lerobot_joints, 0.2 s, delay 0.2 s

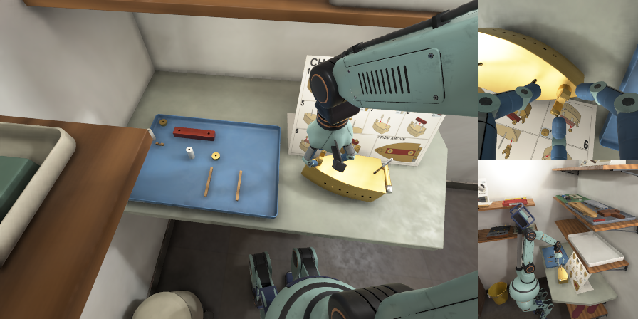R joints -1 -7 127 -19 50 -39, 311 -53 133, 0 -24 -97, 60 77 -20, 46, tips 0 -31 147, 27 16 146, -26 16 147. Torso joints 162. Base. Head -7 59. Camera 48 202 597, 51 -6 -86, -11 -99 0
{"j1.pos": -1.5, "j2.pos": -6.8, "j3.pos": 127.4, "j4.pos": -18.9, "j5.pos": 50.2, "j6.pos": -39.1, "grip.pos": 32, "thumb_x.pos": 0.0, "thumb_y.pos": -31.0, "thumb_z.pos": 146.6, "index_x.pos": 27.1, "index_y.pos": 15.6, "index_z.pos": 146.3, "middle_x.pos": -25.9, "middle_y.pos": 16.2, "middle_z.pos": 146.8, "t1.pos": 162.3, "forward.pos": 0.0, "left.pos": 0.0, "turn_left.pos": 0.0, "pan.pos": -6.5, "tilt.pos": 58.9}

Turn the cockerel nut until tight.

{"j1.pos": -3.2, "j2.pos": -5.2, "j3.pos": 125.5, "j4.pos": -19.1, "j5.pos": 51.2, "j6.pos": -37.4, "grip.pos": 31, "thumb_x.pos": 0.0, "thumb_y.pos": -30.5, "thumb_z.pos": 146.7, "index_x.pos": 27.2, "index_y.pos": 15.6, "index_z.pos": 146.2, "middle_x.pos": -24.6, "middle_y.pos": 12.0, "middle_z.pos": 145.8, "t1.pos": 162.2, "forward.pos": 0.0, "left.pos": 0.0, "turn_left.pos": 0.0, "pan.pos": -6.5, "tilt.pos": 58.9}
